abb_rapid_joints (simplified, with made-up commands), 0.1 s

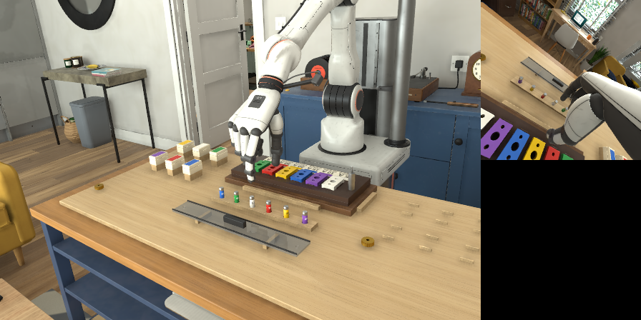R joints -3 -3 119 -11 33 -4, 596 42 946, -2 0 -100, 100 1 -2, 56, tips 21 13 177, 21 120 178, 8 61 105, -14 57 94, -30 55 85. Torso joints 407. Base. Camera 1372 619 1358, -71 -60 -37, -62 78 -7
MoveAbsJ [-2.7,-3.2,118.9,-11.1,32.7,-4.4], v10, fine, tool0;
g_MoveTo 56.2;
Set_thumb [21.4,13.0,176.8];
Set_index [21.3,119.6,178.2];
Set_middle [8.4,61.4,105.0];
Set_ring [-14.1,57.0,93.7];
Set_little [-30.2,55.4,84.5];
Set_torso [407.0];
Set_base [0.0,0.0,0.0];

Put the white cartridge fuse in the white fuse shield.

MoveAbsJ [-2.2,3.8,113.4,-11.3,30.2,-2.6], v300, fine, tool0;
g_MoveTo 43.8;
Set_thumb [21.4,21.2,173.8];
Set_index [21.3,108.2,169.2];
Set_middle [8.3,61.4,105.2];
Set_ring [-14.2,56.9,93.8];
Set_little [-30.4,55.8,84.9];
Set_base [-0.1,0.0,0.0];
